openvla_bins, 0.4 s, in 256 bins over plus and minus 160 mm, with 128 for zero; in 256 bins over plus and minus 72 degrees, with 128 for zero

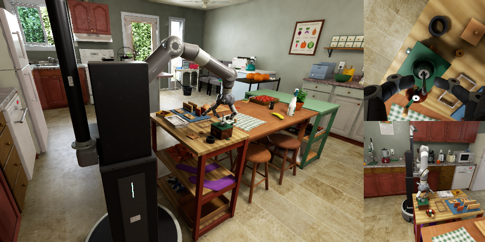R 271 -18 1197, -5 92 39, -90 -21 37, 36, tips 0 -31 158, 30 124 157, 0 29 161, -30 124 158. Base. Camera 1362, 3 -92 -38

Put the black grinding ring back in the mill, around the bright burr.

128 128 128 128 128 128 189 128 92 144 128 108 142 128 167 144 128 105 143 128 128 128
